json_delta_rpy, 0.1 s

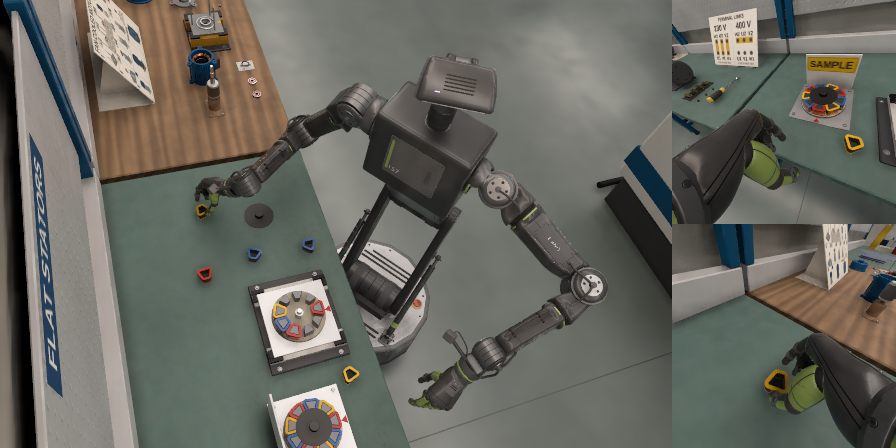R 373 -522 45, 43 -15 -89, -32 -95 0, 29, tips 15 17 124, 15 77 125, 6 43 75, -10 40 66, -21 39 60. L 496 330 143, 5 -42 -90, -99 -10 0, 29, tips 15 -16 125, 15 -77 125, 6 -43 74, -10 -40 66, -21 -39 60. Base. Camera 1048 243 1551, -50 -22 -84, -57 81 12

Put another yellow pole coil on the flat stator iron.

{"right": {"position": {"x": 0.4, "y": 0.1, "z": -3.9}}}
